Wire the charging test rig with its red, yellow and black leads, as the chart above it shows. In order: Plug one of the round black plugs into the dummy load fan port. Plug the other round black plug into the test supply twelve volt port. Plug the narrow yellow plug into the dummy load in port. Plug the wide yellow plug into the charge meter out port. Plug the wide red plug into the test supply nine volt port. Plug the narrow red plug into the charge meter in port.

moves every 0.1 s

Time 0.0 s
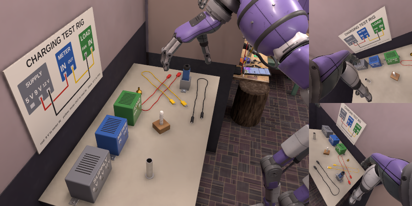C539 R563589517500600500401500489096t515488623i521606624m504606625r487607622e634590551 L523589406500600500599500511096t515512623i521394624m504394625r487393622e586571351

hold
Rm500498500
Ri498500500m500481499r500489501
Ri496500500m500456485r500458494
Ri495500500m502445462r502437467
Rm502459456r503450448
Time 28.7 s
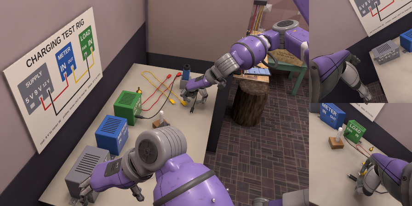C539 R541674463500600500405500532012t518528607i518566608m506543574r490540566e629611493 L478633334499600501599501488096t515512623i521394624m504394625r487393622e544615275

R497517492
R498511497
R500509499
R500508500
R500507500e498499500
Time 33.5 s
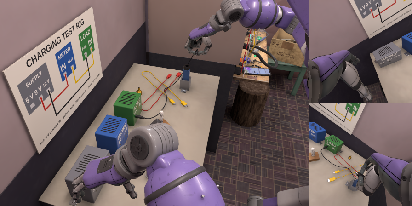C539 R541630489500600500405500532001t518535606i519556608m507544563r490543556e638598495 L472633336499600501599501488096t515512623i521394624m504394625r487393622e539615276

B547498499
B543498499
B531498500
B514499500
hold
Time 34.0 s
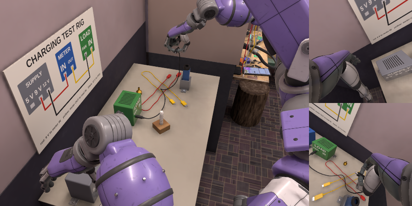C539 R524631495501600500405501532001t518535606i519556608m507544563r490543556e620598501 L454634343500600500599500488096t515512623i521394624m504394625r487393622e521615283

hold
hold
hold
hold
hold
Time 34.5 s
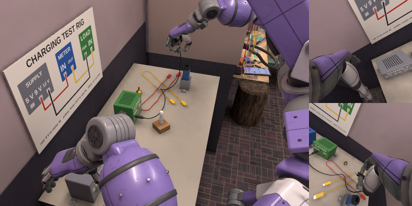C539 R525631495500600500405500532001t518535606i519556608m507544563r490543556e621598501 L456633342499600501599501488096t515512623i521394624m504394625r487393622e521615283

hold
R496499490500501500500
R491499478
R487498466500502500500
R483498456500503500500
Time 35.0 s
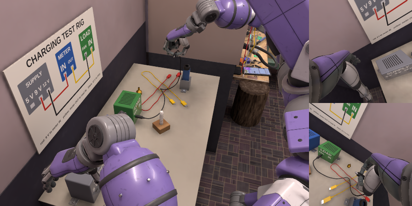C539 R521630484500600500406500535001t518535606i519556608m507544563r490543556e615599501 L456633342499600500599501488096t515512623i521394624m504394625r487393622e521615283

R481499452500503500500t502505498i501493496m500501500
R482500452500503500500
R483500451e452503495
R484500450500501500500
R487500451500501500500
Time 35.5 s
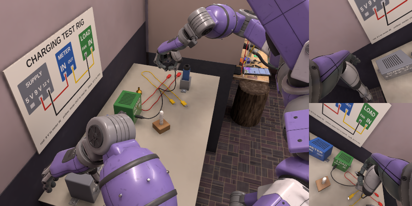C539 R512630457500600500408500539001t519534606i519556607m507545563r490543556e590602500 L456633342499600500599501488096t515512623i521394624m504394625r487393622e521615283

R488501449500501500500
R490504450
R493509451e457502480
R496517453
R499524456e466505477
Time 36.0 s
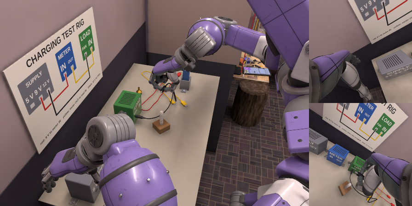C539 R509636431500600500408500539002t519534606i519556607m507545563r490543556e566604489 L456633342499600500599501488096t515512623i521394624m504394625r487393622e521615283

R502530459e471504478
R503532461500499500500e474509479
R505533461e474510476
R506533461500498500500e475508474
R508533462500497500500e477512473
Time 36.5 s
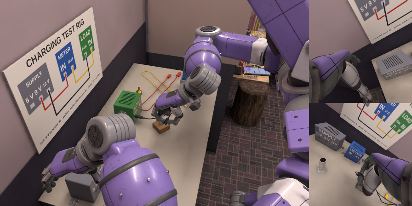C539 R511653409500600500407500537002t519534606i519556607m507545563r490543556e551608475 L456633342499600500599501488096t515512623i521394624m504394625r487393622e521615283

R510533463499497500500e481520472
R511533462499497500500e481517469
R512533463500497500500e481511467
R513533464500497500500e484514468
R514533464500496500500e487518467
